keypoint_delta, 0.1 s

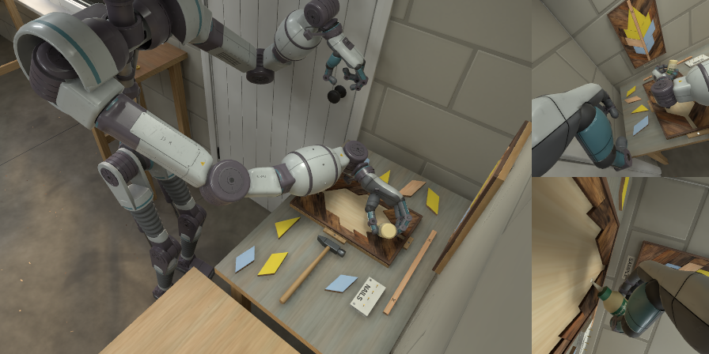R 388 952 693, -13 33 -94, 99 -3 -15, 37, tips 22 27 153, 30 84 154, 6 85 154. L 276 730 1110, 0 100 0, -89 0 46, 28, tips 24 -25 133, 25 -92 135, 8 -55 93. Base. Camera 1897, 2 73 69, 100 -3 0

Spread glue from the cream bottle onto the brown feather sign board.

R472501514515501499485502503t501517496i500489497m500494498 L499500500497500502505500498t500500500i500501500m501500500 B500500500
